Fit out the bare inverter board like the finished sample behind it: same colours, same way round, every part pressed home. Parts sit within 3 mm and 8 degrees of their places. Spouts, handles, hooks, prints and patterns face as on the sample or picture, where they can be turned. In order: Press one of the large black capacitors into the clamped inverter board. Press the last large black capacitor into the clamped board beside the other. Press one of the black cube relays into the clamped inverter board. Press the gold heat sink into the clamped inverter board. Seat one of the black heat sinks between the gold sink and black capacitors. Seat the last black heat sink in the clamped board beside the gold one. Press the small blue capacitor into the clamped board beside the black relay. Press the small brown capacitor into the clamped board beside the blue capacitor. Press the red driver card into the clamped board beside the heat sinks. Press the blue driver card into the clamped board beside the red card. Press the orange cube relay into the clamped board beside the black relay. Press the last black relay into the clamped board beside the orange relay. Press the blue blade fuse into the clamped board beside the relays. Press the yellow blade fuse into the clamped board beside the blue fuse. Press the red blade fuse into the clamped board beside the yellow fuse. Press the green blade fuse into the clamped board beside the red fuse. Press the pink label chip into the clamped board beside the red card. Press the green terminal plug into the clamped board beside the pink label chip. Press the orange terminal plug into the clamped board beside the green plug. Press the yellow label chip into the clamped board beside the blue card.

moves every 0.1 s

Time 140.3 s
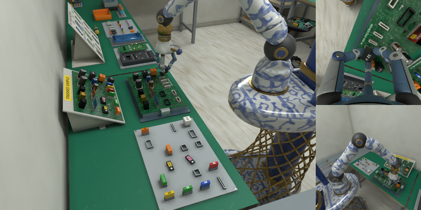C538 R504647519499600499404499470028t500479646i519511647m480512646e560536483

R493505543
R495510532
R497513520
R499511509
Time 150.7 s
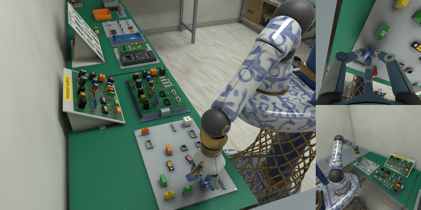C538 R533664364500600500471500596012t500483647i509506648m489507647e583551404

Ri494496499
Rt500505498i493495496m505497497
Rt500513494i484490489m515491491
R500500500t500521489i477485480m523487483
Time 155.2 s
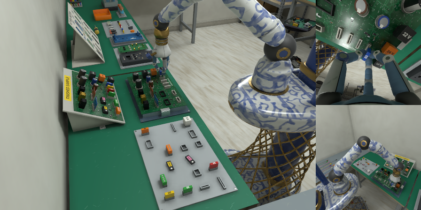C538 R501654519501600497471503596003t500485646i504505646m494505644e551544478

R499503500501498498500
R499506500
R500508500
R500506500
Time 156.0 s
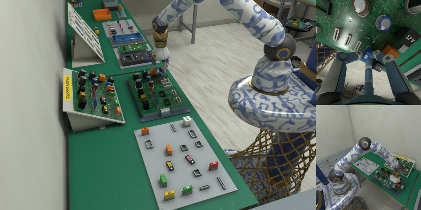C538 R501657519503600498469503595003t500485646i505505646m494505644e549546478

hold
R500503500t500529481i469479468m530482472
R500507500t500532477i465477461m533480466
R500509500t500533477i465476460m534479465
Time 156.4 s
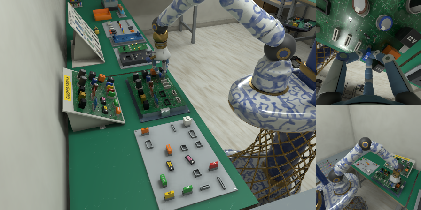C538 R501658519503600498469503595002t500486645i504505646m495505644e548547478

R500510500t500532477i464477459
R500513500m533479465
R500515500
R500515500
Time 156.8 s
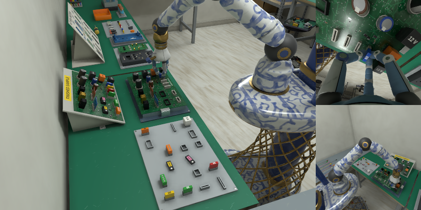C538 R501658519502600498469503595002t500487645i504505645m495505643e548547478

hold
hold
R500510500
R500505500t500524485i471481472m527483476
R500502500t500509496i489492493m510493494
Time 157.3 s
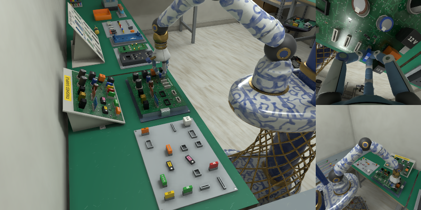C538 R501658519503600498469503595002t500487645i504505646m495505644e548547478

R500499501t500499500i500499500m500499500
Rt500499500i501500500m499501500
R500500500t500499499i501501499m499501499
Rt500499499i501501499m499501499
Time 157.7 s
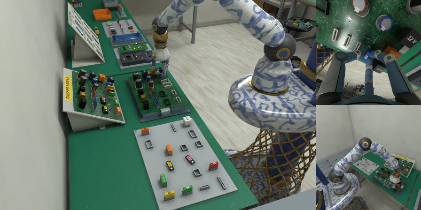C538 R501658519503600498469503595008t500483645i506507646m493506644e548547478

Rt500496499i505502499m495503500
Rt500494501i510504501m493503502
Ri510503501m492503503
Rt500498502m494502502
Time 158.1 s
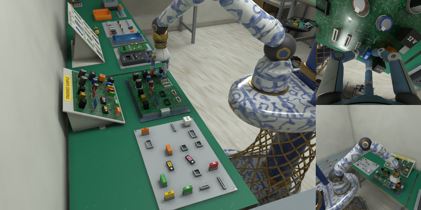C538 R501658519503600498469503595023t500478646i515510646m486509646e548547478

Rt500501501m496501501
R501499500t500502500
R501495500t500502500
R500490500t500499500i502501500m497501500
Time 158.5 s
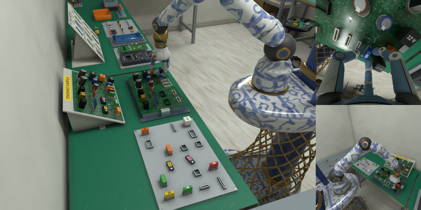C538 R501657519503600498469503595025t500479646i517510647m483510646e549546478

R500480498
R500472494
R500476483
R500486472
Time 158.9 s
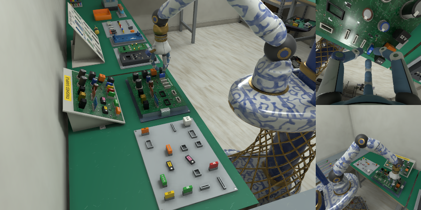C538 R501647514503600498469503595029t500478646i519511647m480511646e553541475

R500494459
R500498450
R500500445500500500500
R500500443
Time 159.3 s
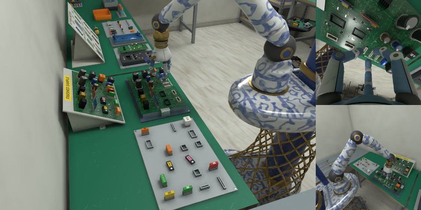C538 R502646493502600498469502595029t500478646i519511647m480511646e557536465

R500499443
R501500443500501500500
R500500443
R500500443500500500500
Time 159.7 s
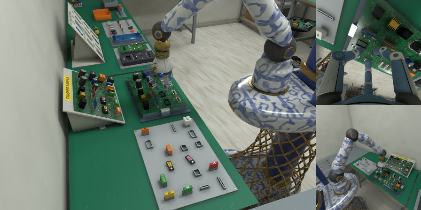C538 R502646469502600499470502595029t500478646i519511647m480511646e562534454

R500500443
R501500443
R501500443500500501500
R500500443
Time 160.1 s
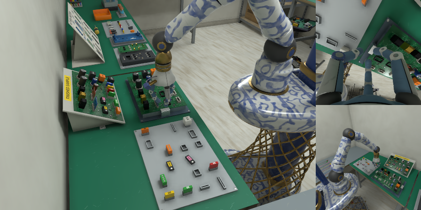C538 R502646445501600500470501595029t500478646i519511647m480511646e565534443

R500500443
R501500443
R500499443e506509473
R501500443
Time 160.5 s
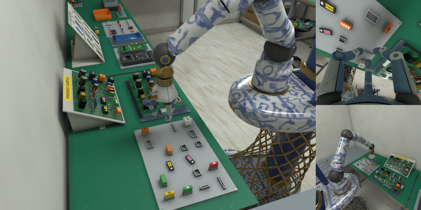C538 R503646420501600500470501595029t500478646i519511647m480511646e568537432

R500500444
R500500444
R500500444499501501500
R501500443
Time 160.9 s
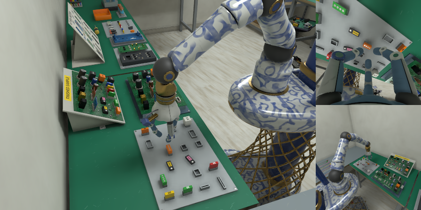C538 R503646396501600500470501596029t500478646i519511647m480511646e569543422

R501500443
R500501443
R500503444
R501505445
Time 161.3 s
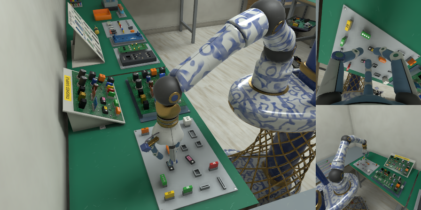C538 R504647372501600500470500596029t500478646i519511647m480511646e569553412

R501511450500500501500
R500517457
R500519470
R500518483
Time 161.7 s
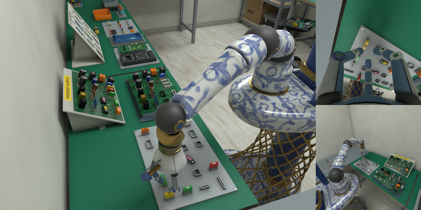C538 R504654356500600501471499596029t500478646i519511647m480511646e566567404

R499512493
R499507498
hold
hold
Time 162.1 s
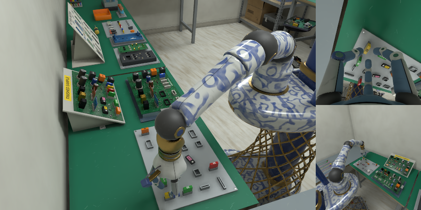C538 R504656355500600500471500596029t500478646i519511647m480511646e566570403

hold
hold
R500504500
R500509500
R500513500
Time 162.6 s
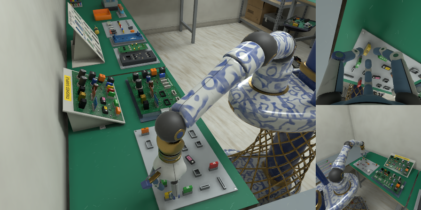C538 R504659355500600500470500596029t500478646i519511647m480511646e565571402

R500514500t500503500i498498500m502499500
R500511500t500505500i496497500m504498500
R500508500i496497500
Rt500505500i495498500m504498500
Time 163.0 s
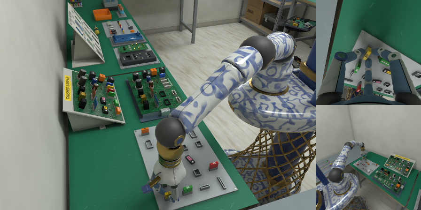C538 R504663355500600500470500596020t500482646i516509647m484509646e565574402

R500501500t500505500i495498500m504498500
Rt500505500i495498500m504498500
Rt500501500i495497500m504498500
Rt500504498i495496497m504497498
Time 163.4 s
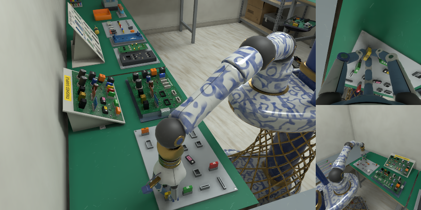C538 R504663355500600500470500596013t500485647i511507648m487508647e565574402

Rt500512494i486491491m513491492
Rt500520489i478487484m521487485
Rt500521488i477485482m522486483
Rt500522488i481486485m518487486
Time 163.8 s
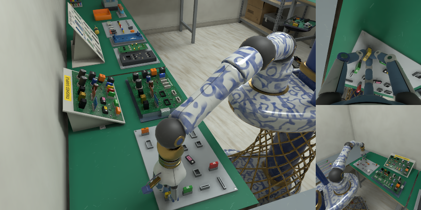C538 R504664355500600500470500596004t500487646i505506644m493506644e565574402

Rt500522487i482485485
Ri483485485
Rt500521488m517486486
hold
R500500500500501500500
R500497500
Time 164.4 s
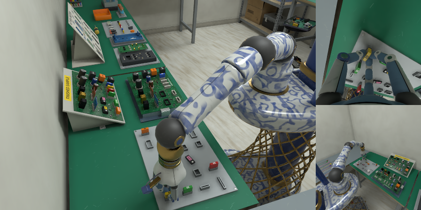C538 R504664355500600500471500596004t500487646i505506644m493506644e565574402

R500493501
R500483503i484484486m516485487
R500471506i481486484m519487485
R501464515
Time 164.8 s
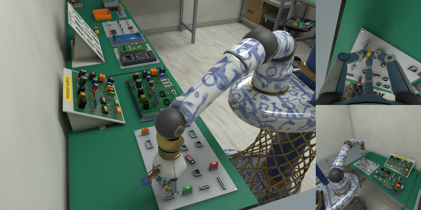C538 R504655357500600500471500596004t500487646i505506644m493506644e566569403

R501466528
R500475540
R500487550
R500496556
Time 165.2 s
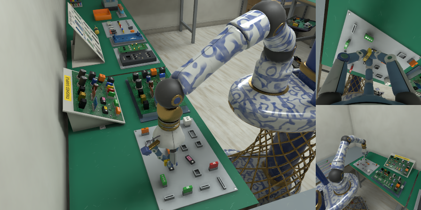C538 R504646374500600499471501596004t500487646i505507644m493507644e569554411

R501499558500499499500
R501499558
R500499557
R500499558
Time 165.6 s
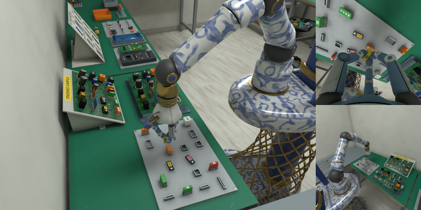C538 R504646399500600498470502596004t500487646i505507644m493507644e569543422

R500500558e501484522
R501500558500500500500e500486521
R501500557
R500499558
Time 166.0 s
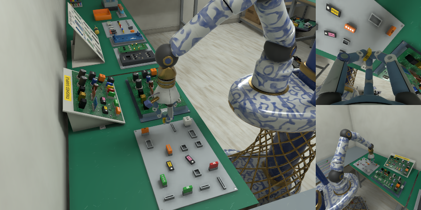C538 R504646423500600498471502596004t500487646i505507644m493507644e569536432

R500499558
R500500558
R500500558
R500500558500500499500
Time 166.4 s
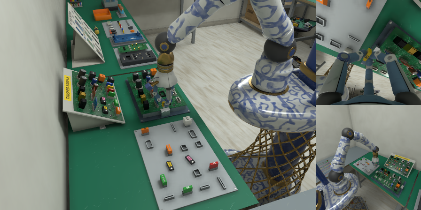C538 R504646448500600498470502596004t500487646i505507644m493507644e567533442

R501499558
R501499558
R501500558
R500500558500500500500
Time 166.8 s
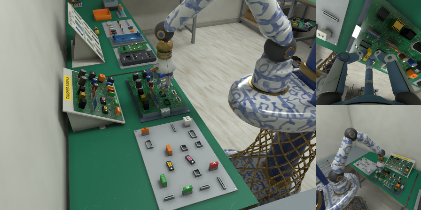C538 R504646472501600497470503595004t500487646i505507644m493507644e563532453

R500500558
R501500558
R501500557
R501503555500500500500
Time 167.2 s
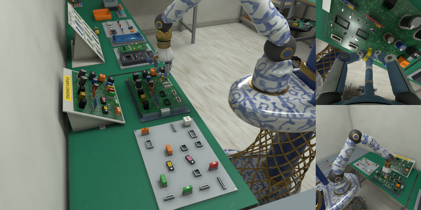C538 R504646497501600497470504595004t500487646i505507644m493507644e559535464

R500508550
R500513539
R500516525
R500514513
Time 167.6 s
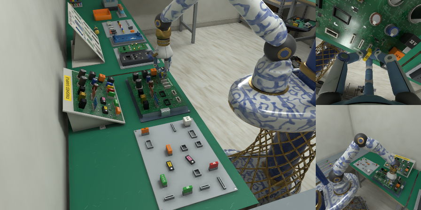C538 R503652511501600496470504595004t500487646i505507644m493507644e554540473

R500509505
R500504501t500520488i482484484
hold
hold
hold
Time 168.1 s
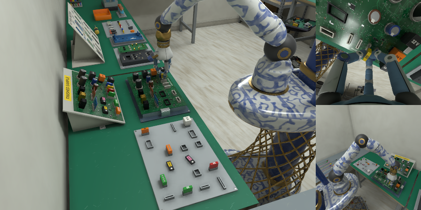C538 R503654512501600497470504595004t500487646i505506644m493506643e553541474

R500501500
R500504499499500500500
R500507499
R501508500
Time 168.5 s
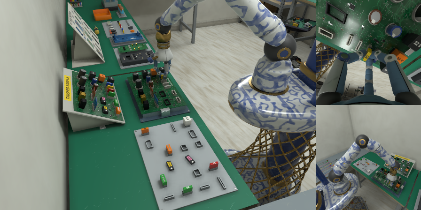C538 R503656512501600496470504595004t500487646i505506644m494506643e552542475

R501505500
hold
hold
R500503500t500524485i477482479m522484481
R500507500t500532477i469478467m530479469
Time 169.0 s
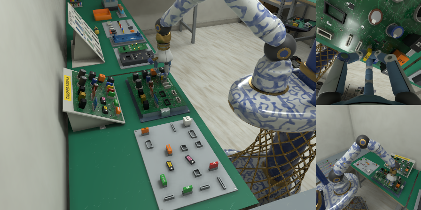C538 R503657512501600496470504595004t500487646i505506644m494506643e551543475

R500509500t500533476i468477465m531479467
R501510500m531479467
R501514500i468478465
R501516500
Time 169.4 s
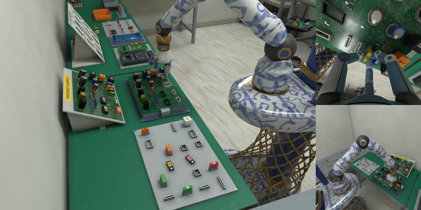C538 R503658512500600496470504595003t500488645i504507643m495507643e551543476

R501516500
hold
Rm530479469
hold
R501514500
R501510500
